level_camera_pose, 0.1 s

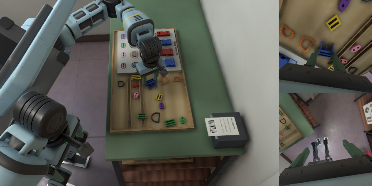R -191 596 225, 0 100 0, -27 0 -96, 110. L 31 876 679, 0 100 0, -90 0 -43, 45. Base. Camera 907, -2 82 57, 100 2 0
R452649306500600500473500404110 L508719420500600500410500457045 B500500500

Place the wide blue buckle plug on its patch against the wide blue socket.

L508716420500600500410500457035
